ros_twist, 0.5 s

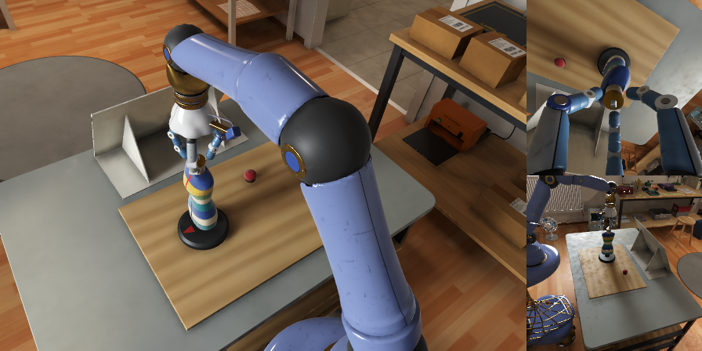R 544 -117 265, 0 0 -100, 39 92 0, 40, tips 0 -28 147, 24 14 147, -24 14 146. Base. Camera 115 278 861, 37 -56 -74, -79 -61 6

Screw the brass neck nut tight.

twist: {linear: {x: 0.001, y: 0.000, z: 0.001}, angular: {x: 0.00, y: 0.00, z: 1.75}}
gripper: {position: 0.011}
thumb: {thumb_x: 0.000, thumb_y: 0.019, thumb_z: 0.000}
index: {index_x: -0.026, index_y: -0.016, index_z: 0.002}
middle: {middle_x: 0.024, middle_y: -0.014, middle_z: 0.000}
cmd_vel: {linear: {x: 0.000, y: 0.000}, angular: {z: 0.000}}
